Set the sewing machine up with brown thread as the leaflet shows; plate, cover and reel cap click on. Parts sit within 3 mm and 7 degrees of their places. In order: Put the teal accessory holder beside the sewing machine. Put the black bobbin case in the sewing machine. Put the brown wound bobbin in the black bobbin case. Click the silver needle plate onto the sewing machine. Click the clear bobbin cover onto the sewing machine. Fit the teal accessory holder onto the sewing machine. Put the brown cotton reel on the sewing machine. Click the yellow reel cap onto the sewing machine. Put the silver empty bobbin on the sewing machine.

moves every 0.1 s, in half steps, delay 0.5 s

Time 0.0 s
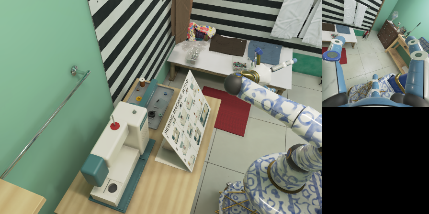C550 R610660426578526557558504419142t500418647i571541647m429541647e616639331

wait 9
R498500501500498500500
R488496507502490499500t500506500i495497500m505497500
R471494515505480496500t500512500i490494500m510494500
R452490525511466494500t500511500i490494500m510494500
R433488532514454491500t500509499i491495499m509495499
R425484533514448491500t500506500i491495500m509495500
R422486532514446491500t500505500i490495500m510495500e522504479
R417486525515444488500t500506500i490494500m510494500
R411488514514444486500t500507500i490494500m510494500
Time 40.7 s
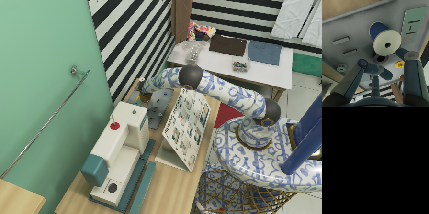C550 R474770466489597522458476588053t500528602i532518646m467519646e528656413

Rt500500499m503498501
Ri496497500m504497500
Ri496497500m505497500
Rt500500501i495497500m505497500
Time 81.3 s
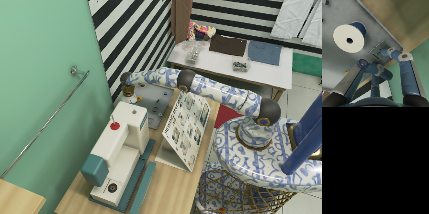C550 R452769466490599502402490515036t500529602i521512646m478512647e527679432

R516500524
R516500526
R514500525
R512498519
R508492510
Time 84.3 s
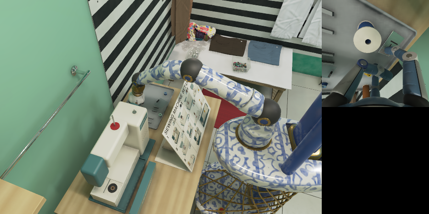C550 R460768470481598510413479545049t500529602i530517646m470517647e530662429

R476498492497498493500m497502500
R461498487496496489500
R457500482493494488500
R467502480495496491500
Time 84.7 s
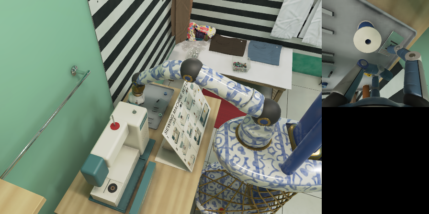C550 R460768469481598509413479545058t500529602i535521647m465520647e530662429

R483502483498498494500
R494500489
hold
hold
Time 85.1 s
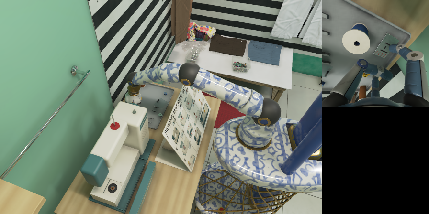C550 R454768467487599507411486543062t500529602i538522646m462522647e527673429

hold
R500500500
R500504500499500503500
R500508500
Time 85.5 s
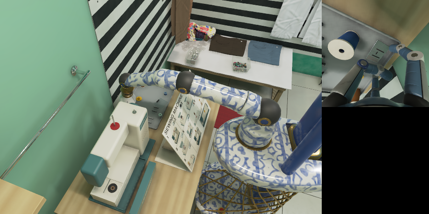C550 R451768464491599505410490542062t500529602i538522646m462522647e526678428

R500508500
R500510500
R500508500
R500508500
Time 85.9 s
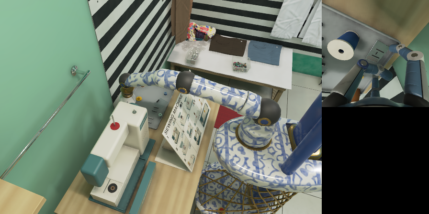C550 R451768464490599504410489542062t500528602i538522646m462522647e526678429

R500508500
R500500500
Rm499501500
Rm498501500
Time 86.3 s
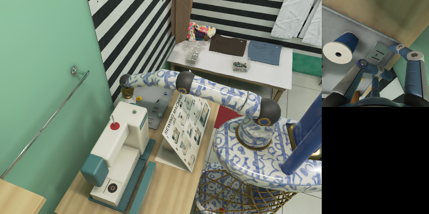C550 R451770464490599504410489542062t500529602i538522646m462522647e526679429

hold
hold
hold
Rm500500501
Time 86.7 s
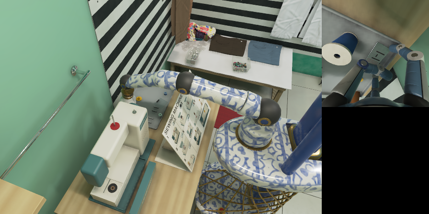C550 R451771464490599504410489542063t500529602i539522646m461523646e526679429

R500498500
Rm501499501
hold
Rm501499499
hold
Ri493496500m508495499
hold
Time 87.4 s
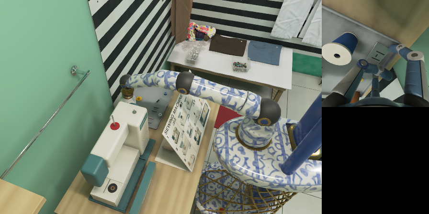C550 R451770464490599504410489542063t500529602i539522646m461523647e526679429

Ri493496500m506497500
Ri493496500m505498500
Ri492496499m507498500
Ri491496499
Ri490496498m509498499
Ri489497498m510498499
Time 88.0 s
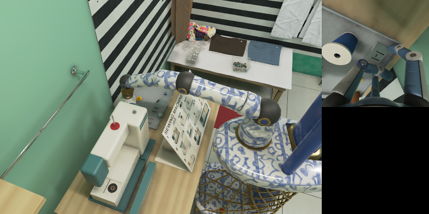C550 R451770464490599504410489542056t500528602i535520647m466519646e526679429

Rm511498498
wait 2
R504502505
R507502512
R510500522
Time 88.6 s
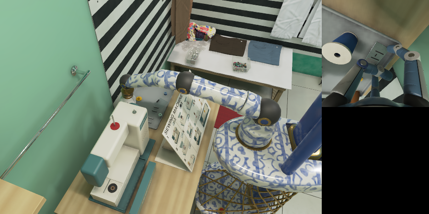C550 R451770464490599504410489542055t500529602i535519647m467518647e526679429

R515500528
R517500528
R518502525
R513502517
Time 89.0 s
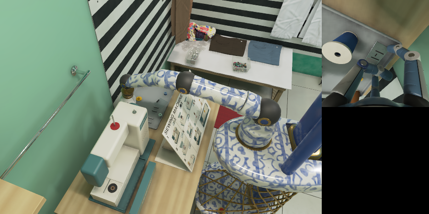C550 R451770465489599504410489542055t500529602i536518648m468518647e526679429

R508502510
R504502505
R503502503
hold
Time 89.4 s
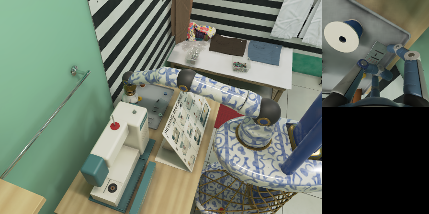C550 R455770471490599504410489542055t500528602i536518648m468518647e527678432

hold
Ri504503500m493504500
Ri507504500
Ri508504500m492505500
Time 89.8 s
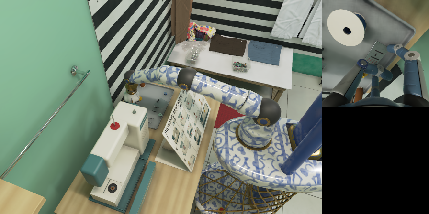C550 R455770472489599504410489542055t500529602i536518648m468518647e528677433

Ri508504500m494503500
Ri501501500m498501500
Ri497499500m501500500
hold
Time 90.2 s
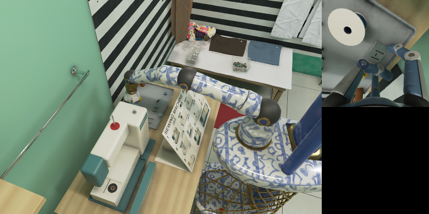C550 R456770472490599504410489542059t500529602i538520647m464520647e528677433

R500500500i496500499
hold
hold
R504494499501500502500m500500499
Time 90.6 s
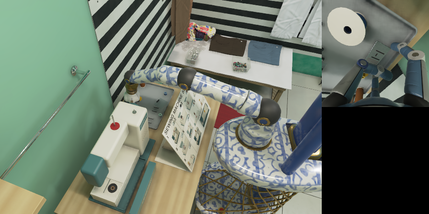C550 R456770472490599504410489542066t500529602i543523648m460523647e528677433

R511490494501502504500
R520492486505504509500
R528498483506506511500
R526500484505506509500
R519500488505504507500
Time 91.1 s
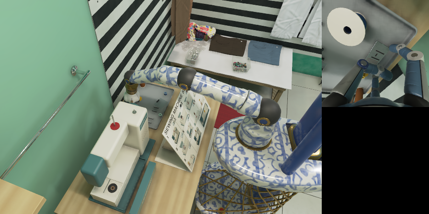C550 R456770472490599504410489542063t500529602i539522647m461523647e528676433

hold
hold
hold
hold
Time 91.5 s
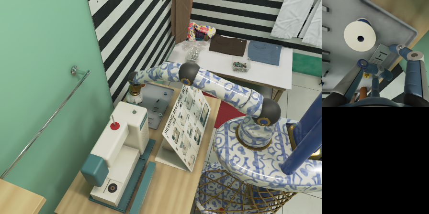C550 R460769470484598508412482545063t500528602i539522647m461522646e530664430

hold
R500504500500498500500
R498508501
R498510501498498501500
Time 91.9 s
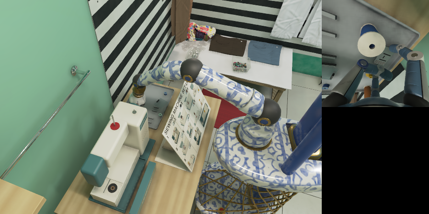C550 R461769469482598510413479545063t500529602i539522647m461522646e530662429

R500508500
R500508500500500500500
R500500500
Rm500500501
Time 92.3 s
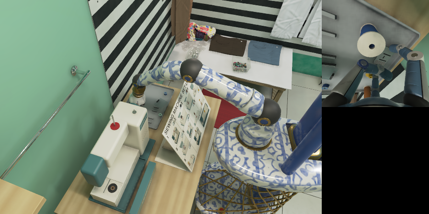C550 R461770469482598510413479545063t500528602i539522647m461522646e530663429

Ri501499501
Ri501500501
hold
R500500500m499500500
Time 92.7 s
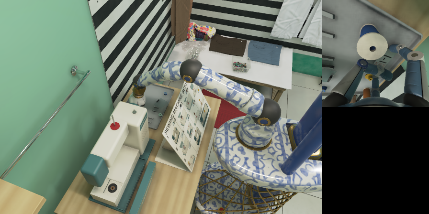C550 R461771469481598509413479544063t500529602i539523646m461523646e530663430

hold
Ri500500499
R500498500
hold
hold
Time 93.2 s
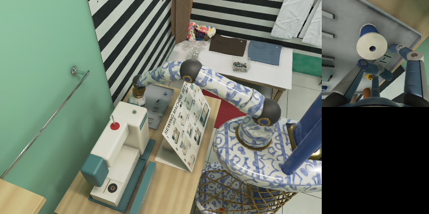C550 R461771469482598509413479544063t500529602i539522647m461523647e530663430

R500500500
Ri494496501m508496500
hold
Ri493496500
Ri492496499m508495499
Ri491496499m509495499
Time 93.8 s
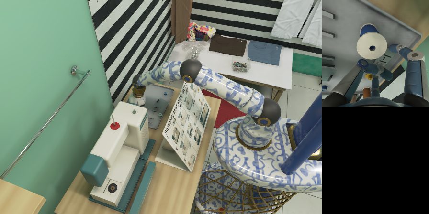C550 R461771469482598509413479544063t500529602i539522646m461523647e530663430

Ri490496498m509494498
Ri489497498m510495498
Ri489498498
Ri488499498m511497498
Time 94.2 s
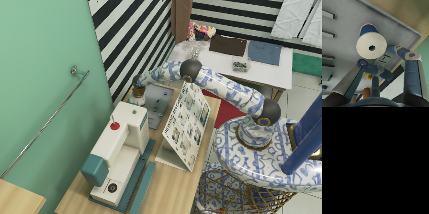C550 R461771469481598509413479544055t500528602i535519647m466519647e530663429

Ri487500498
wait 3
R500496500
R500488500
R502470499501500504500
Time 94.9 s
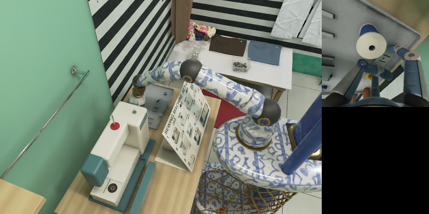C550 R461771469481598509413479544055t500528602i535519647m466519647e530663429

R502450499503500507500
R502420499505500513500
R504394499508498516500
R512380491508498516500
R520380480508498516500
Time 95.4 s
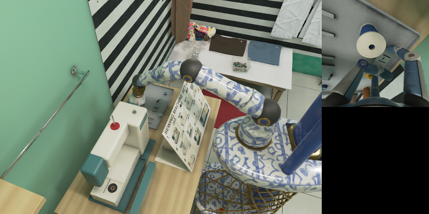C550 R461769469481598509413479544055t500529602i534521647m466517647e531660429

R529386470506498515500
R538390460505498513500
R546396452504498511500
R552400446502498510500
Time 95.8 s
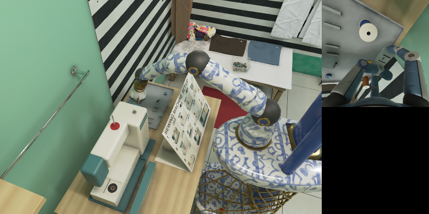C550 R462751468471595514415468542055t500528602i534521648m466517647e539643425

R552406440499498509500
R549412432499498509500
R540420419497496508500
R530430405495494508500
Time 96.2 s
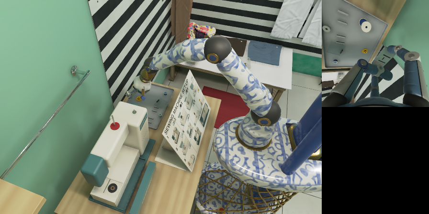C550 R468727462461590518419457539055t500529602i534521648m466517647e555624417

R516444396493494509500
R504456387491494510500
R494468383488494509500
R487478381488492509500
